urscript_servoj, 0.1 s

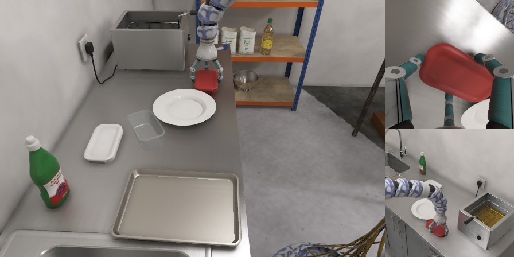R joints 35 34 -34 -7 12 -22 -107, 811 -35 25, 0 0 -100, -71 71 0, 106, tips 0 -61 148, 55 29 147, -53 28 147. Torso joints 679. Camera -11 768 669, 58 -51 -63, -67 -75 -1
servoj([0.6053, 0.5909, -0.5957, -0.1266, 0.2043, -0.3812, -1.8623])
rq_move(65)
set_thumb([0.000, -0.061, 0.148])
set_index([0.055, 0.029, 0.147])
set_middle([-0.053, 0.028, 0.147])
set_torso([0.679])

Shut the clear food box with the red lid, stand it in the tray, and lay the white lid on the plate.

servoj([0.6414, 0.6027, -0.6230, -0.1122, 0.2395, -0.4015, -1.8513])
rq_move(92)
set_thumb([0.000, -0.045, 0.148])
set_index([0.027, 0.016, 0.145])
set_middle([-0.026, 0.015, 0.144])
